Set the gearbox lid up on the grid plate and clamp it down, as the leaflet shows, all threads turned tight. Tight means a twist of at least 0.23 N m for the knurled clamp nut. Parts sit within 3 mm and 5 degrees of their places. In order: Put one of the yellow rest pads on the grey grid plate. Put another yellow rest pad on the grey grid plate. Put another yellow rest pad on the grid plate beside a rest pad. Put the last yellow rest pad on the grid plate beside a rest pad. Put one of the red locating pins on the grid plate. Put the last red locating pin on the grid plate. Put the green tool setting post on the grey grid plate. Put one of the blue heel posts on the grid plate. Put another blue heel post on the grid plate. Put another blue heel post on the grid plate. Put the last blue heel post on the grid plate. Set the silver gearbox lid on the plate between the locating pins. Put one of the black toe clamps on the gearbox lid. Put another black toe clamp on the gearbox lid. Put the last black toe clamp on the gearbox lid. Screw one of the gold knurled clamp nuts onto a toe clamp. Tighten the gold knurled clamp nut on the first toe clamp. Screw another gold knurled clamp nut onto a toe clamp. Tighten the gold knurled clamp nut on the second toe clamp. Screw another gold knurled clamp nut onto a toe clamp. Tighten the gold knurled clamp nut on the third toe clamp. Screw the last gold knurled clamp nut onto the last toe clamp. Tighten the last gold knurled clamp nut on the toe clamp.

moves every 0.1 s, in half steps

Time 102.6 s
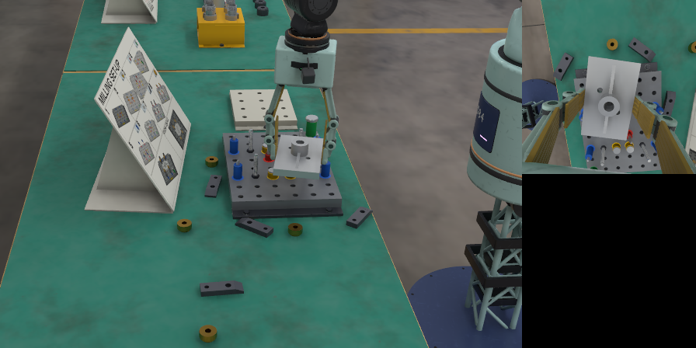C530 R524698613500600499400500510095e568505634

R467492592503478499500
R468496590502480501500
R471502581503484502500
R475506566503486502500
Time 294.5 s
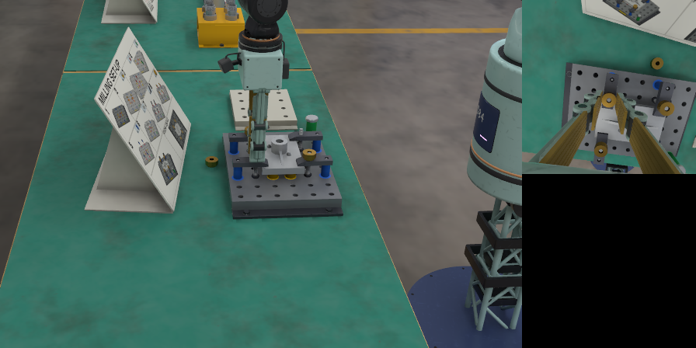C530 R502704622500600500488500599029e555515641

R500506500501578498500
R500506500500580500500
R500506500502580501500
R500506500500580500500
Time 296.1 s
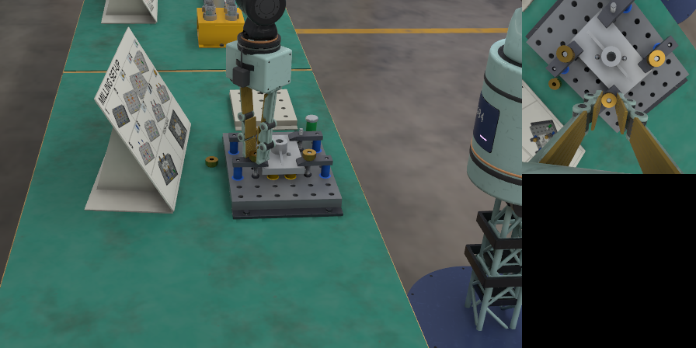C530 R502704622501600500566499425029e554516641

R501500503501552503500
R500500500500518500500
hold
hold
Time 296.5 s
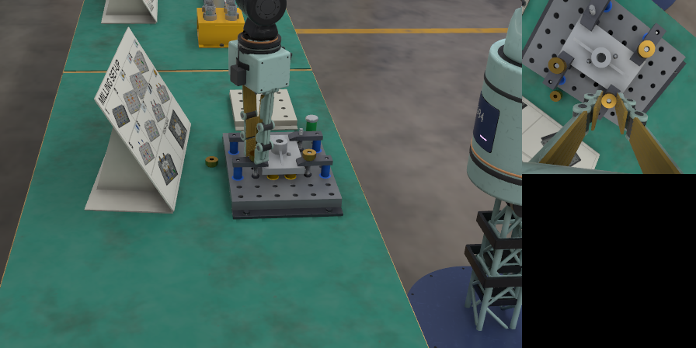C530 R502704622501600501555500416029e554516641

R500500500499502502510
R500500500499502502509
hold
hold
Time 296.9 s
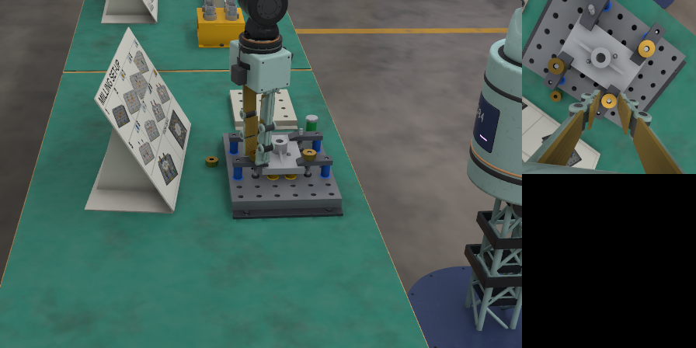C530 R502704622500600500554500416038e555516641

hold
R498490499
R499476502500498500500
R497456505500490500500
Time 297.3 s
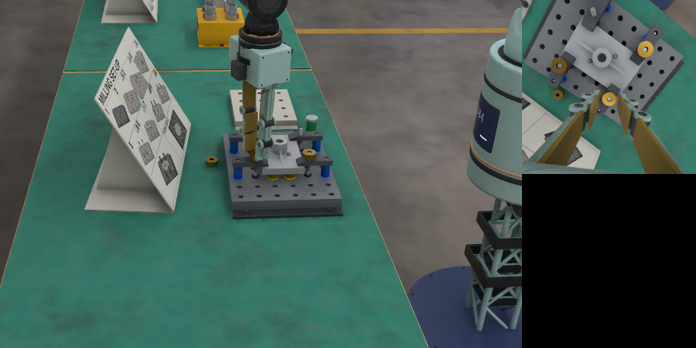C530 R502701623500600500556500417038e556514641

R493444508500480500509
R487442511500466500500
R481452517501450498500
R476466521501440498500
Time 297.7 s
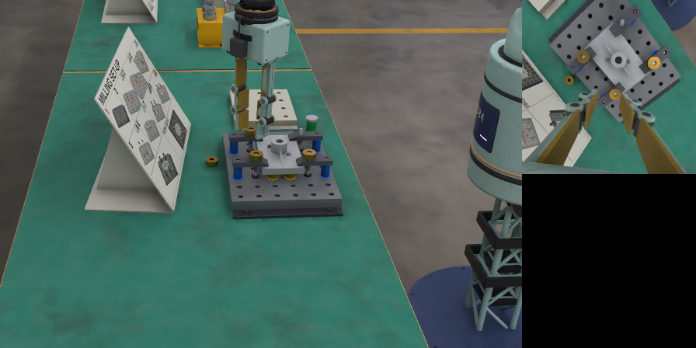C530 R498689626499600500578500438047e562507646

R478476522501438498500
R478486522501438498500
R478492522500438500500
R475498523500438500500
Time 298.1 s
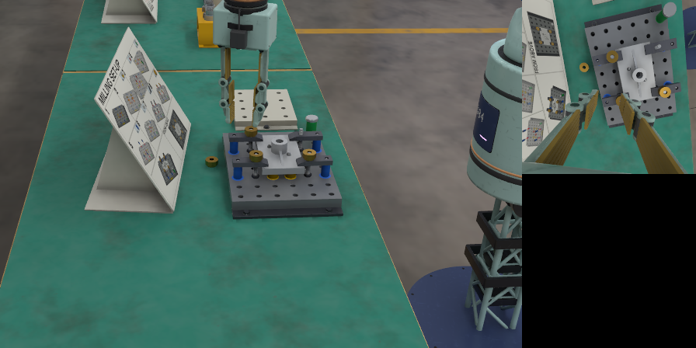C530 R493686630500600500598500482047e561506650

R475500523500436500500
R477504524502436501500
R478506522501438503500
R478510522499438502500
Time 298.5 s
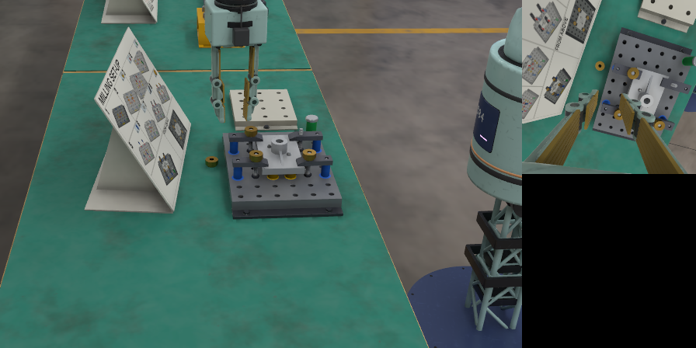C530 R488687635500600499595500531047e558508653

R477514524500436500500
R477516524502436501500
R476520521501438503500
R476524521501440503500
